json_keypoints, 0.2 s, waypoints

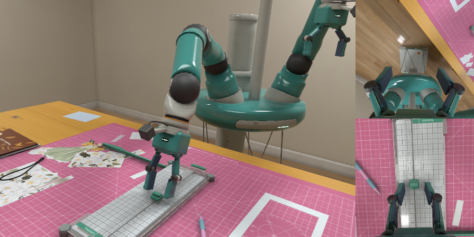R 658 -505 44, 27 -26 -93, -70 -71 0, 46. L 464 -3 330, 0 0 -100, 0 -100 0, 96. Camera 1196 -574 385, -93 18 -31, 18 98 4
{"right": {"points": [625.2, -472.9, 155.4, 680.8, -481.2, 44.4, 634.3, -528.0, 44.2]}, "left": {"points": [464.3, -2.7, 449.6, 464.2, -61.0, 329.7, 464.3, 55.0, 329.5]}}

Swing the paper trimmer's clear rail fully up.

{"right": {"points": [626.9, -473.4, 145.3, 668.2, -495.9, 34.2, 649.9, -514.4, 34.1]}, "left": {"points": [463.8, -2.6, 449.3, 463.8, -60.9, 329.4, 463.9, 55.1, 329.2]}}
